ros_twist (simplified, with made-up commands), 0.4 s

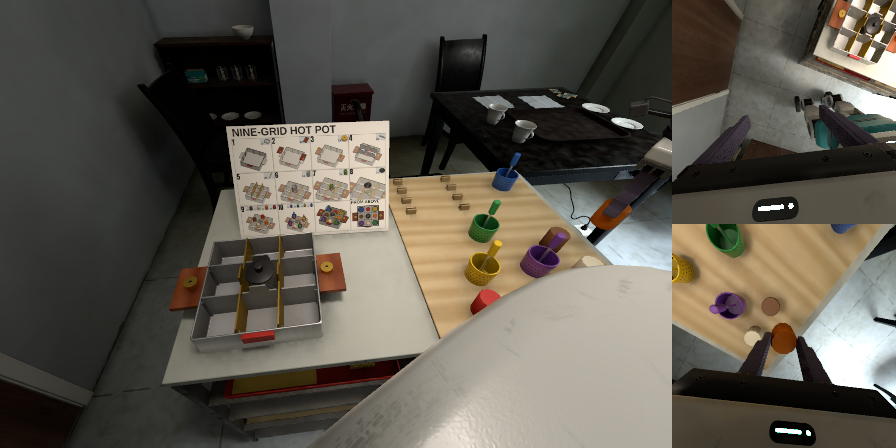R 157 -825 176, 1 -7 -100, 0 -100 7, 47. L 301 321 497, 0 0 -100, 0 -100 0, 128. Base. Head -34 45. Camera 137 -47 572, 59 -40 -70, -57 -82 0

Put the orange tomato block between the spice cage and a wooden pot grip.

right_twist: {linear: {x: 0.081, y: 0.167, z: 0.083}, angular: {x: 0.03, y: 0.00, z: 0.07}}
right_gripper: {position: 0.033}
left_twist: {linear: {x: 0.000, y: 0.000, z: 0.000}, angular: {x: 0.00, y: 0.00, z: 0.00}}
left_gripper: {position: 0.128}
cmd_vel: {linear: {x: 0.000, y: 0.000}, angular: {z: 0.000}}
head: {pan: 0.00, tilt: 0.00}
